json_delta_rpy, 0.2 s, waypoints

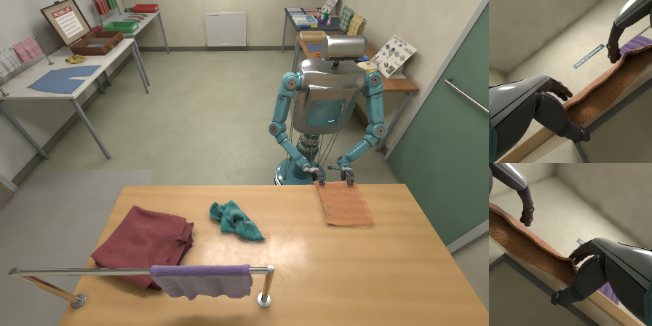R 557 -90 787, 93 16 -34, 34 6 94, 78, tips 15 0 124, 21 93 125, 4 93 125. L 558 66 788, 92 -17 -35, -34 6 -94, 78, tips 15 -1 125, 21 -93 126, 4 -95 125. Base. Camera 1347 -516 1793, -70 0 -72, 1 100 -1

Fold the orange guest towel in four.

{"right": {"position": {"x": -2.4, "y": 0.0, "z": 4.2}, "grip": 0.70, "thumb": {"thumb_x": 0.5, "thumb_y": 6.4, "thumb_z": 0.5}, "index": {"index_x": 0.1, "index_y": -4.7, "index_z": 0.5}, "middle": {"middle_x": 0.0, "middle_y": -3.3, "middle_z": 0.0}}, "left": {"position": {"x": -3.0, "y": 0.1, "z": 3.9}, "rotation": {"roll": 0.0, "pitch": -0.5, "yaw": 0.5}, "grip": 0.76, "thumb": {"thumb_x": 0.6, "thumb_y": -2.6, "thumb_z": 0.1}, "index": {"index_x": 0.2, "index_y": 2.2, "index_z": 0.0}, "middle": {"middle_x": 0.0, "middle_y": 5.1, "middle_z": 0.0}}, "base": {"forward": 0.0, "left": -0.3, "turn_left": 0.0}}
